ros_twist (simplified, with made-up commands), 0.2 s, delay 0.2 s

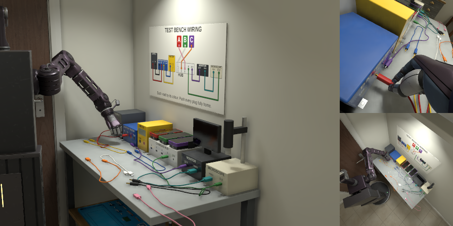R 351 -482 43, 21 -26 -94, -95 -27 -14, 0, tips 13 32 105, 14 45 106, 5 37 62, -9 34 55, -18 33 50. Base. Camera -1546 -235 523, 95 -25 -19, -26 -97 0

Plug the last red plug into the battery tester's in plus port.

twist: {linear: {x: -0.003, y: -0.010, z: 0.002}, angular: {x: 0.01, y: 0.00, z: -0.15}}
gripper: {position: 0.000}
thumb: {thumb_x: 0.002, thumb_y: 0.024, thumb_z: 0.002}
index: {index_x: -0.002, index_y: 0.006, index_z: 0.003}
middle: {middle_x: 0.000, middle_y: 0.000, middle_z: 0.000}
ring: {ring_x: 0.000, ring_y: 0.000, ring_z: 0.000}
little: {little_x: 0.000, little_y: 0.000, little_z: 0.000}
cmd_vel: {linear: {x: 0.000, y: 0.000}, angular: {z: 0.00}}
